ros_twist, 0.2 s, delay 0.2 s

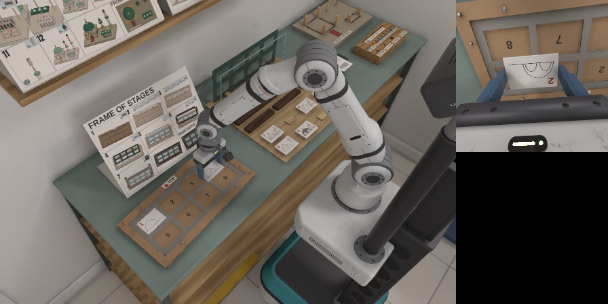R 477 274 83, 0 0 -100, -6 100 0, 81. Base. Camera -80 797 1129, 42 -46 -78, -72 -69 2

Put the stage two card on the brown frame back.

twist: {linear: {x: 0.046, y: 0.257, z: -0.045}, angular: {x: 0.00, y: 0.02, z: 0.03}}
gripper: {position: 0.075}
cmd_vel: {linear: {x: 0.000, y: 0.000}, angular: {z: 0.00}}
